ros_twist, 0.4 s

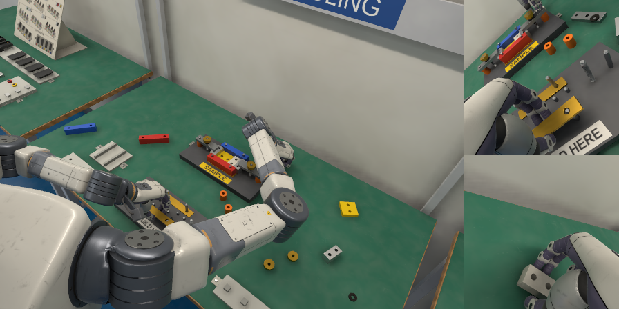R 664 -458 21, 0 1 -100, 44 -90 0, 37, tips 15 21 124, 24 73 125, 6 73 125, -10 40 66, -22 39 59. L 370 -116 63, 1 -3 -100, -81 59 -2, 18, tips 15 -31 124, 24 -64 125, 7 -63 125, -10 -43 55, -22 -42 51. Base. Camera -131 -368 832, 71 6 -70, 13 -99 4

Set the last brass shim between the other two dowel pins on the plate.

right_twist: {linear: {x: 0.000, y: 0.000, z: 0.000}, angular: {x: 0.00, y: 0.00, z: 0.00}}
right_gripper: {position: 0.037}
right_thumb: {thumb_x: 0.000, thumb_y: 0.000, thumb_z: 0.000}
right_index: {index_x: 0.000, index_y: 0.000, index_z: 0.000}
right_middle: {middle_x: 0.000, middle_y: 0.000, middle_z: 0.000}
right_ring: {ring_x: 0.000, ring_y: 0.000, ring_z: 0.000}
right_little: {little_x: 0.000, little_y: 0.000, little_z: 0.000}
left_twist: {linear: {x: 0.007, y: -0.007, z: 0.001}, angular: {x: 0.00, y: 0.00, z: 0.25}}
left_gripper: {position: 0.003}
left_thumb: {thumb_x: 0.000, thumb_y: 0.000, thumb_z: 0.000}
left_index: {index_x: 0.000, index_y: 0.000, index_z: 0.000}
left_middle: {middle_x: 0.000, middle_y: 0.000, middle_z: 0.000}
left_ring: {ring_x: 0.000, ring_y: 0.000, ring_z: 0.000}
left_little: {little_x: 0.000, little_y: 0.000, little_z: 0.000}
cmd_vel: {linear: {x: 0.000, y: 0.000}, angular: {z: 0.000}}
